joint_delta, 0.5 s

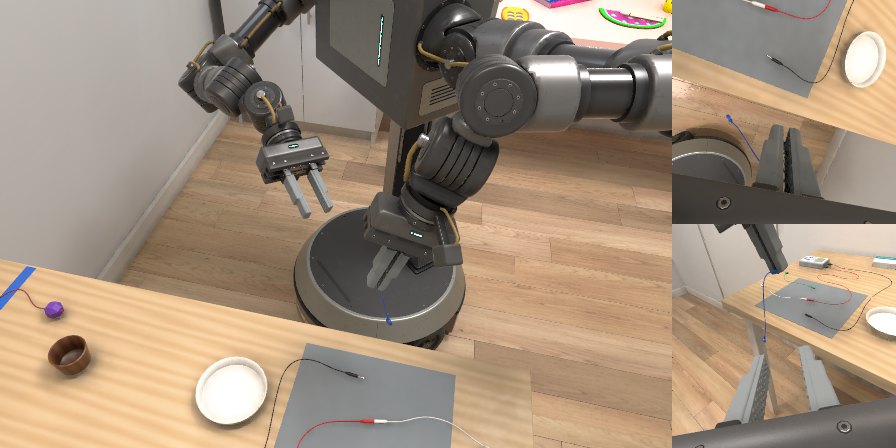R joints 59 -6 -66 101 -44 -28 -117, 398 283 120, 7 93 -36, 99 -2 14, 30. L joints 0 108 9 129 -65 9 12, 408 472 142, 36 -9 -93, 76 -55 35, 4. Torso joints 587. Camera 691 799 682, -38 -59 -71, -85 53 2

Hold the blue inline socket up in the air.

R477382438304623534364500 L269634574531577453895496
